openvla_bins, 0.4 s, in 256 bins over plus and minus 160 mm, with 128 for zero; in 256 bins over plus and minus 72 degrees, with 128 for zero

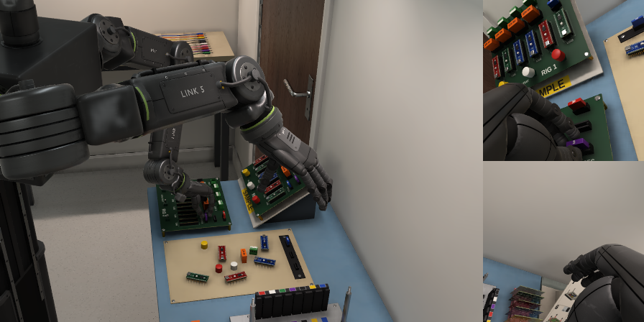R 80 49 893, -3 84 54, 97 16 -19, 81, tips 13 -10 103, 18 89 104, 3 90 105, -11 90 102, -24 88 86. L -102 145 1586, 11 85 52, -82 37 -43, 6, tips 13 -30 105, 21 -48 106, 6 -49 106, -9 -35 49, -18 -35 45. Base. Camera 1020, 3 -84 -54

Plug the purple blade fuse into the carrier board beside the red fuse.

128 128 128 128 128 128 255 128 128 128 128 128 128 128 128 128 128 128 128 128 128 128 128 128 128 128 128 128 51 128 129 128 128 126 128 128 126 128 128 128 130 128 130 131 128 128 128
